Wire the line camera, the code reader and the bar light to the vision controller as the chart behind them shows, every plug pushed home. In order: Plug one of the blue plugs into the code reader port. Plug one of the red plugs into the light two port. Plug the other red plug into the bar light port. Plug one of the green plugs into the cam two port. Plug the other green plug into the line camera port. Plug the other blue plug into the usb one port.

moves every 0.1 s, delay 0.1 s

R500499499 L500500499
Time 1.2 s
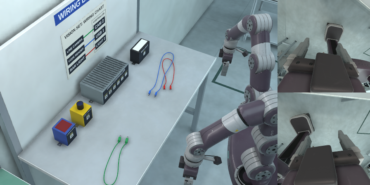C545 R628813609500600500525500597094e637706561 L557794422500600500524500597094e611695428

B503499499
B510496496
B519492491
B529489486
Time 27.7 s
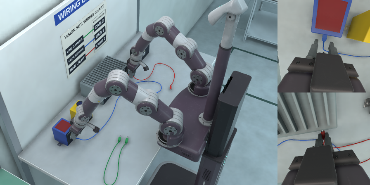C545 R498862646484598509549500587011e540749617 L428855521472595515548500588038e485745507

R500499500
hold
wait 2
R499500499
R498500499
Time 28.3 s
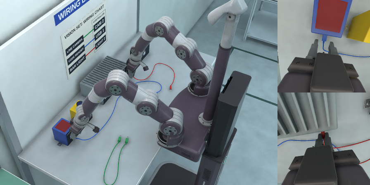C545 R497862646484598509549500587011e540749617 L428855521472595515548500588038e485745507

R497499500
R498499501
R498499501
R498499501
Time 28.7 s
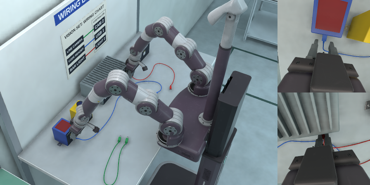C545 R496862646484598509549500587011e539750617 L428855521472595515548500588038e485745507

R498499502
R496499502
R495499502500500501500
R495499503
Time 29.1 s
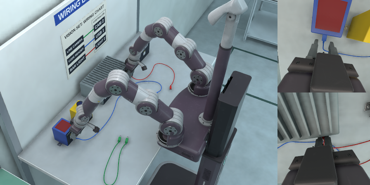C545 R495862647485598509549500587011e539750617 L428855521472595515548500588038e485745507

hold
hold
R494500503
R492499504
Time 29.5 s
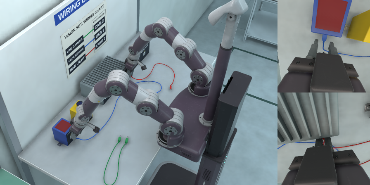C545 R495862647485599508549500587011e539751617 L428855521472595515548500588038e485745507

R491499505
R491500505
R493499504
hold
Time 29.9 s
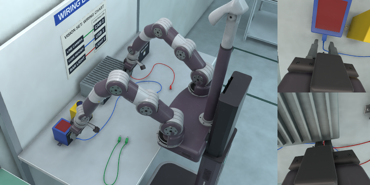C545 R493862647486599508549500587011e538752618 L428855521472595515548500588038e485745507

hold
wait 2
R496499502
R499499500
R501499499
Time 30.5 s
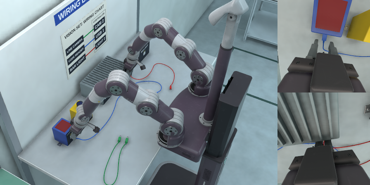C545 R493862647485599508549500587011e538752618 L428855521472595515548500588038e485745507

R502499499
R502499499
hold
R502499498
hold
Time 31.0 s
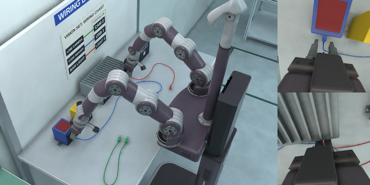C545 R493862647484598509549500587011e539751617 L428855521472595515548500588038e485745507

hold
R502499499499500500511
hold
R502499499
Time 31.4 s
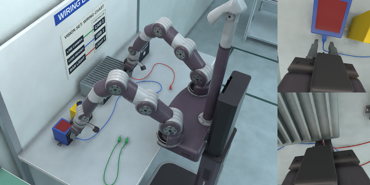C545 R494863647484598509549500587021e539751617 L428855521472595515548500588038e485745507

hold
R502493499501500501500
R504481498502500503500
R505476498503500505521
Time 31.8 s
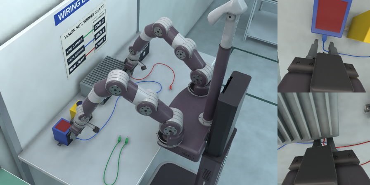C545 R494861647483598509549500587022e539750617 L428855521472595515548500588038e485745507

R505482498505500508500
R503490499504500507500
R502496500
R501499500500500501500
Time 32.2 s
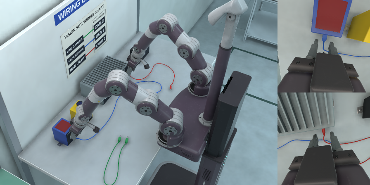C545 R496854646474595515549500587043e545743614 L428855521472595515548500588038e485745507

hold
R501499500
hold
hold
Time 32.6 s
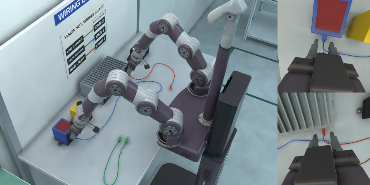C545 R496854646473595515549500587043e545742614 L428855521472595515548500588038e485745507

R501499500500500500511
hold
hold
hold
R509499496500497500474
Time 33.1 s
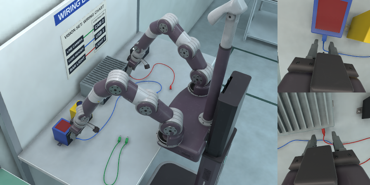C545 R496854646473595515549500587054e545742614 L428855521472595515548500588038e485745507

R525500488500493500500
R535500486500486499500
R535500489499476498500
R533502492499469498500
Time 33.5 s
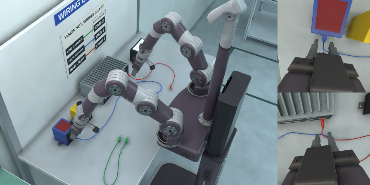C545 R504854643472595512539499592028e550739613 L428855521472595515548500588038e485745507

R532502494499466498500
R533502494499466497500
R534501494500466497500
R534501494500466497500
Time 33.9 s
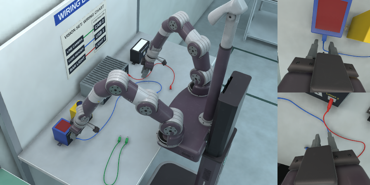C545 R518854640473596498491500600028e559739615 L428855521472595515548500588038e485745507

R534501494501466497500
R534502495501466497500
R534502495501466497500
R534501496501466497500
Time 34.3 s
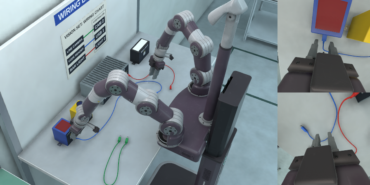C545 R532855637480597487443499582028e565739616 L428855521472595515548500588038e485745507

R535501496502466498500
R536505496502466498500
R539512495502467498500
R537516496502472499500
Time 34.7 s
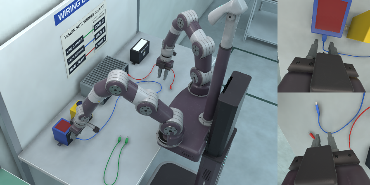C545 R547857635491598482410499543028e570739617 L428855521472595515548500588038e485745507

R529518497502482499500
R519515498501491499500
R509508499
hold
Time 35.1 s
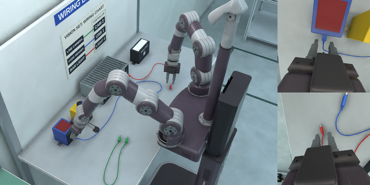C545 R559864634497598482401499515028e573742621 L428855521472595515548500588038e485745507

hold
R502507498500497499500
R503514496500495500500
R503516496500496500500
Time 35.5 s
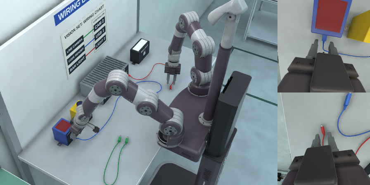C545 R560866634498598483401500513028e572744622 L428855521472595515548500588038e485745507

R502514497
R501511497
R501507498
hold
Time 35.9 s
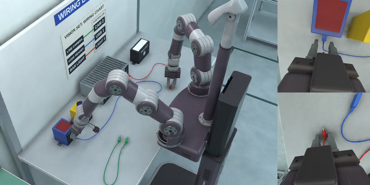C545 R561872632499598482400500509027e570749625 L428855521472595515548500588038e485745507

R501503499500500500500
hold
hold
R501501499500500500496
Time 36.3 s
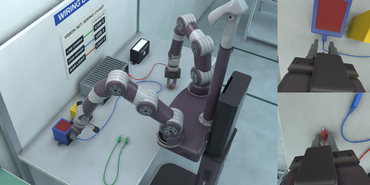C545 R561872632498599483400500509028e570749625 L428855521472595515548500588038e485745507

R501500500500500500473
hold
hold
hold
hold
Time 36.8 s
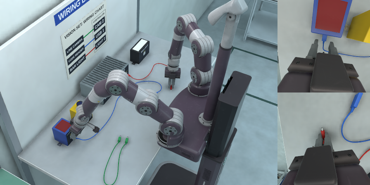C545 R561872632498599483400500509011e570749625 L428855521472595515548500588038e485745507

hold
R499482504500501500500
R496465510500504500500
R488457517500512500500
R481460523499522500500
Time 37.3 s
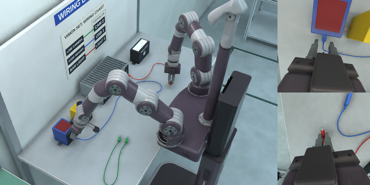C545 R559863636497599484401500514011e572743621 L428855521472595515548500588038e485745507

R477475526499529500500
R477491527499534500500
R478499526500537500500
R479501526501537500500
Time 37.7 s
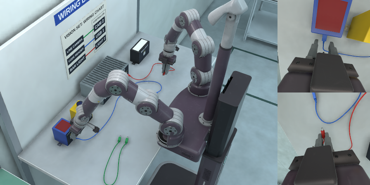C545 R549854647491598485418501557011e572739620 L428855521472595515548500588038e485745507

R479500526501537501500
R479500525501537501500
R479501526501537500500
R479501526501536500500
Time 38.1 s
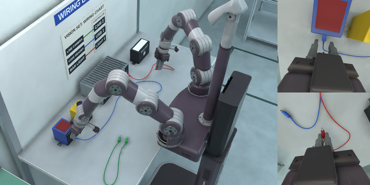C545 R540855658484598493460501592011e569742625 L428855521472595515548500588038e485745507

R479501526501536501500
R479501526501537501500
R478503528501537501500
R477505530501535500500
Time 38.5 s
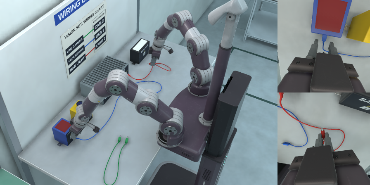C545 R530856670483598502515500599011e564746629 L428855521472595515548500588038e485745507

R478509528501527500500
R481512523501518501500
R489508514501509501500
R495502506
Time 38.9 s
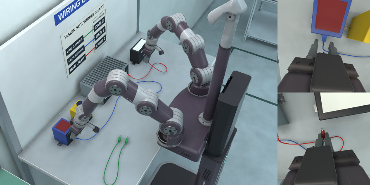C545 R521861681485599508549501587011e558754634 L428855521472595515548500588038e485745507

R498499501
R499499500
R499499501
R499500501
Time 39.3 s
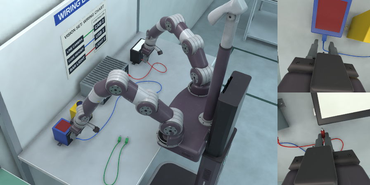C545 R520861682484598509549500587011e557756635 L428855521472595515548500588038e485745507

hold
hold
R500498499
hold
hold
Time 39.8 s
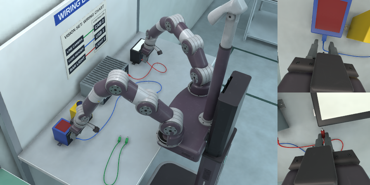C545 R520861682484598509549500587011e556756635 L428855521472595515548500588038e485745507

hold
R506500509
R511500519
R514500525
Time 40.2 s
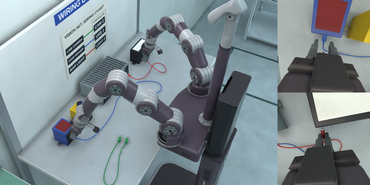C545 R521861685484598509549500587011e557757636 L428855521472595515548500588038e485745507

R515501528
R513501526500500499500
R510502521
R504501513
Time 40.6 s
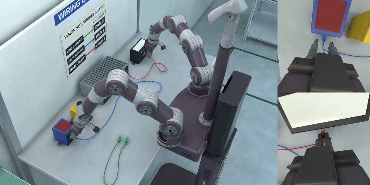C545 R527862697485599508549501587011e560762642 L428855521472595515548500588038e485745507

R500500505
R499499501
hold
hold
hold
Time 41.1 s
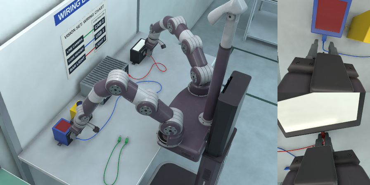C545 R527863699485599508549500587011e561765644 L428855521472595515548500588038e485745507

hold
hold
R500498499
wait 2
R501499499
hold
R499499500
R497499501
